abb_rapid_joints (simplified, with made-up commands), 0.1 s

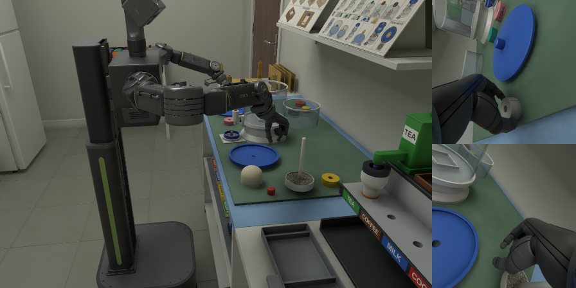R joints 119 69 -122 119 74 -49 37, 502 -256 131, 0 0 -100, 95 32 0, 9, tips 13 24 105, 13 55 105, 6 36 62, -8 34 55, -18 34 49. L joints 93 85 -113 81 139 -43 -112, 496 496 27, 45 15 -88, -33 94 0, 20, tips 12 -16 105, 13 -62 105, 5 -36 62, -9 -34 55, -18 -33 50. Torso joints 638. Base. Camera 173 -1239 603, 12 89 -43, 99 -13 -1
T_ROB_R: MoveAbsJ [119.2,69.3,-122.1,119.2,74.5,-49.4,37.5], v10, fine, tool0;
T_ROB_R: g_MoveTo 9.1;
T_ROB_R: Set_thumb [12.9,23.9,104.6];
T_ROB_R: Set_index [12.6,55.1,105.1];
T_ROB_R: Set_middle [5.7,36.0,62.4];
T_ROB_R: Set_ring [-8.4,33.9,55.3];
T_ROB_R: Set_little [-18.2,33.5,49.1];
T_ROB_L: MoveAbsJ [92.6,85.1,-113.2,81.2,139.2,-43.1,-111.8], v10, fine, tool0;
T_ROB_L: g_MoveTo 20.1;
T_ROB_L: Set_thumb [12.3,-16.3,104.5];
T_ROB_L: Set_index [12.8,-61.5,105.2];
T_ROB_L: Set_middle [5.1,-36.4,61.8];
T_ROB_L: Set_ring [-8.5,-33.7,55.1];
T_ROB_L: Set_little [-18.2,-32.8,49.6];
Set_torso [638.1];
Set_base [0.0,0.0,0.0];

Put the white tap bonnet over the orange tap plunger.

T_ROB_R: g_MoveTo 9.4;
T_ROB_R: Set_thumb [12.9,23.3,104.6];
T_ROB_R: Set_index [12.5,54.9,105.1];
T_ROB_R: Set_middle [5.7,36.0,62.6];
T_ROB_R: Set_ring [-8.5,33.8,55.2];
T_ROB_R: Set_little [-18.1,33.5,49.2];
T_ROB_L: MoveAbsJ [92.5,85.0,-113.2,81.1,139.3,-43.1,-111.8], v10, fine, tool0;
T_ROB_L: g_MoveTo 4.1;
T_ROB_L: Set_thumb [13.6,-31.7,101.3];
T_ROB_L: Set_index [13.8,-46.1,102.1];
T_ROB_L: Set_middle [5.1,-36.4,57.8];
T_ROB_L: Set_ring [-8.5,-33.7,52.1];
T_ROB_L: Set_little [-16.7,-32.8,46.8];
